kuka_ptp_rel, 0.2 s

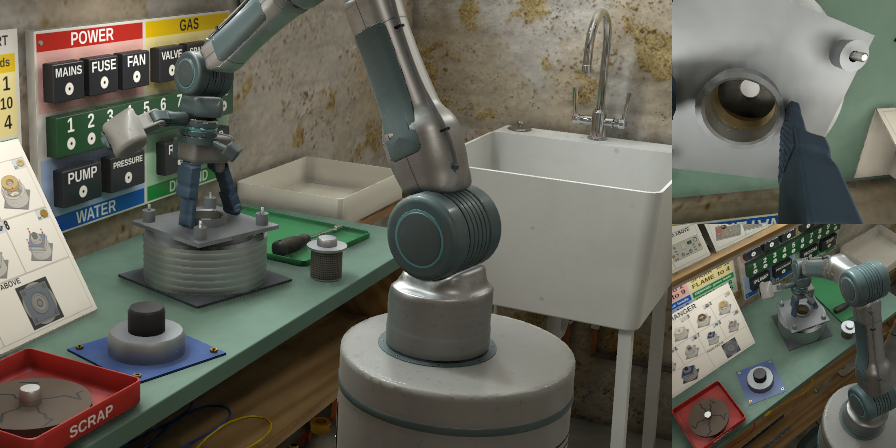R joints 19 21 107 9 51 -3, 517 -139 118, 5 11 -99, 37 92 12, 88. Torso joints 75. Base. Camera -357 1470 632, 34 -90 -27, -93 -36 4

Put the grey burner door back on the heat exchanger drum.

PTP_REL {A1 -0.32, A2 -1.36, A3 -1.06, A4 -0.27, A5 2.34, A6 0.77}
